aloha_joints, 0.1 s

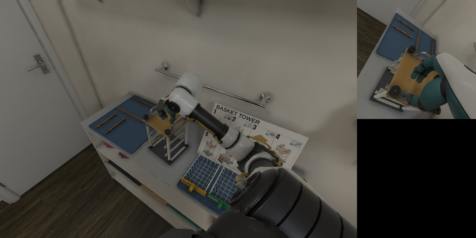R joints 12 46 120 42 -88 19, 457 -378 308, -3 -2 -100, 100 3 -3, 30, tips 15 24 125, 24 69 125, 7 69 125, -10 40 66, -22 39 59. Torso joints 459. Base. Head -43 43. Camera 51 -62 786, 53 -50 -68, -68 -73 0
[0.209, 0.807, 2.089, 0.725, -1.543, 0.327, 0.31, 0.015, 0.024, 0.125, 0.024, 0.069, 0.125, 0.007, 0.069, 0.125, -0.010, 0.040, 0.066, -0.022, 0.039, 0.059, 0.459, 0.000, 0.000, 0.000, -0.751, 0.750]

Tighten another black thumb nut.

[0.283, 0.900, 1.968, 0.927, -1.507, 0.132, 0.31, 0.015, 0.024, 0.125, 0.024, 0.069, 0.125, 0.007, 0.069, 0.125, -0.010, 0.040, 0.066, -0.021, 0.039, 0.060, 0.459, 0.000, 0.000, 0.000, -0.749, 0.748]
